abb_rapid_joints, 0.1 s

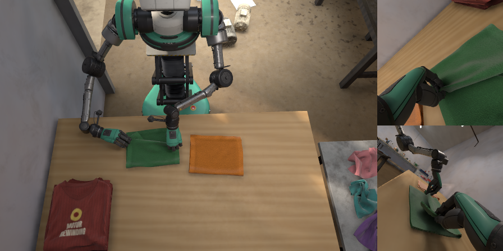R joints 43 42 -33 59 131 -73 -96, 565 -226 841, 19 62 -76, 19 74 65, 0, tips 15 41 125, 23 53 126, 4 51 126, -13 47 122, -27 49 109. L joints 61 14 -61 81 24 -82 58, 585 1 831, -8 -1 -100, -99 -6 9, 2, tips 16 -40 123, 21 -58 125, 4 -57 125, -13 -53 122, -28 -55 110. Torso joints 238. Base. Camera 1066 82 2176, -40 1 -92, 2 100 0
T_ROB_R: MoveAbsJ [43.3,42.0,-32.6,59.0,130.7,-73.3,-95.8], vmax, fine, tool0;
T_ROB_R: g_MoveTo 0.0;
T_ROB_R: Set_thumb [15.1,41.4,125.0];
T_ROB_R: Set_index [22.7,52.8,126.4];
T_ROB_R: Set_middle [4.1,50.8,125.9];
T_ROB_R: Set_ring [-12.5,47.4,121.8];
T_ROB_R: Set_little [-27.1,49.1,109.3];
T_ROB_L: MoveAbsJ [61.0,13.6,-60.9,81.1,24.5,-82.5,57.9], vmax, fine, tool0;
T_ROB_L: g_MoveTo 2.3;
T_ROB_L: Set_thumb [16.3,-40.2,123.0];
T_ROB_L: Set_index [21.1,-58.0,125.0];
T_ROB_L: Set_middle [4.3,-57.0,124.9];
T_ROB_L: Set_ring [-12.5,-53.2,121.7];
T_ROB_L: Set_little [-27.8,-55.0,109.5];
Set_torso [237.9];
Set_base [0.0,0.0,0.0];

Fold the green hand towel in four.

T_ROB_R: MoveAbsJ [42.3,42.6,-32.2,60.2,130.9,-72.9,-95.7], vmax, fine, tool0;
T_ROB_R: Set_thumb [16.2,58.0,118.8];
T_ROB_R: Set_index [20.5,41.2,122.2];
T_ROB_R: Set_middle [4.5,45.7,123.4];
T_ROB_R: Set_ring [-12.5,47.6,121.8];
T_ROB_L: MoveAbsJ [60.7,13.7,-61.0,81.7,24.4,-82.8,58.2], vmax, fine, tool0;
T_ROB_L: g_MoveTo 0.0;
T_ROB_L: Set_thumb [16.0,-50.0,119.4];
T_ROB_L: Set_index [20.6,-50.8,122.5];
T_ROB_L: Set_middle [3.9,-55.4,123.8];
T_ROB_L: Set_ring [-12.5,-54.0,121.7];
T_ROB_L: Set_little [-27.6,-55.6,109.5];
Set_base [2.7,-0.3,0.0];
